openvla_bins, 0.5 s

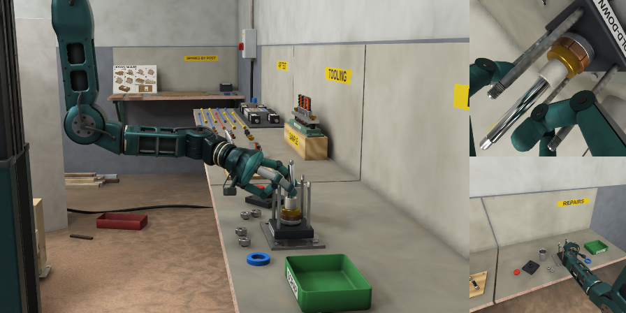R 119 86 1264, 83 56 9, -22 16 96, 54, tips 0 -44 148, -19 -11 99, -35 20 153. Base. Camera 433, -1 -98 -20

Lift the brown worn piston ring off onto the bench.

128 165 135 128 128 128 91 128 129 127 128 128 128 128 128 128 128 128 128
